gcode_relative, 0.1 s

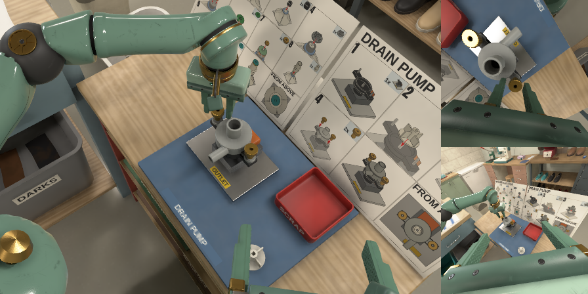R 396 -187 447, 74 45 -50, 52 -86 -1, 110. L 638 112 142, 0 -1 -100, -37 93 -1, 36. Base. Camera 255 -184 831, 40 30 -87, 62 -78 2

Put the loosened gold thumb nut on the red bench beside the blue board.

T2 G91 G1 X-0.2 Y0.2 Z-0.4
